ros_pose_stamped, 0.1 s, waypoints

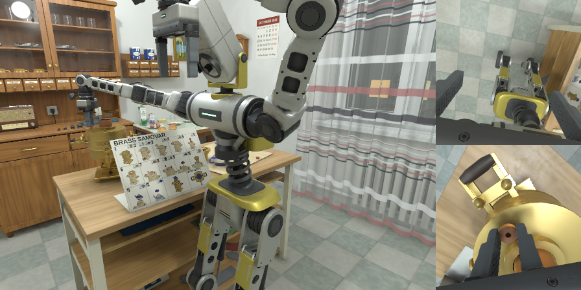R 307 -721 287, 1 0 -100, -63 -78 0, 22. L 307 148 528, 0 0 -100, 0 -100 0, 110. Base. Camera 599 652 524, -60 -75 -27, -78 63 -1
right_pose: {position: {x: 0.3074, y: -0.7208, z: 0.2873}, orientation: {x: -0.943, y: 0.333, z: -0.003, w: 0.001}}
right_gripper: {position: 0.0215}
left_pose: {position: {x: 0.3074, y: 0.1476, z: 0.5280}, orientation: {x: -1.000, y: 0.000, z: 0.000, w: 0.000}}
left_gripper: {position: 0.1100}
base: {forward: 0.0000, left: 0.0000, turn_left: 0.000}

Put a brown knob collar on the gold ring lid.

right_pose: {position: {x: 0.3074, y: -0.7208, z: 0.2813}, orientation: {x: -0.943, y: 0.333, z: -0.003, w: 0.001}}
right_gripper: {position: 0.0000}
left_pose: {position: {x: 0.3076, y: 0.1486, z: 0.5285}, orientation: {x: -1.000, y: 0.000, z: 0.000, w: 0.000}}
base: {forward: 0.0005, left: 0.0000, turn_left: 0.000}
